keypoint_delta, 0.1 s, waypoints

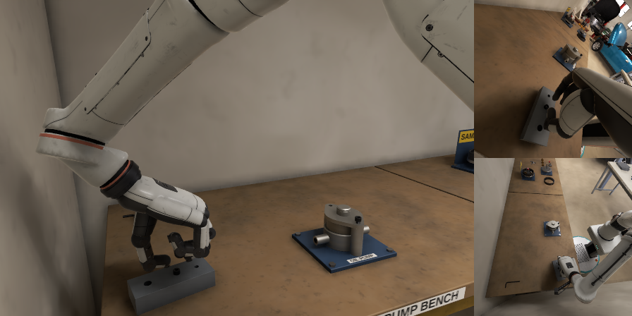R -117 344 527, 0 100 0, 91 0 42, 10, tips 24 44 154, 25 89 156, 9 61 105, -15 57 94, -30 56 84. Base. Camera 399, -1 26 97, 100 3 0

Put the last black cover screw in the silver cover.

R498514500494500499502500503t500500500i500499500m500500500r500500500l501499499 B500500500
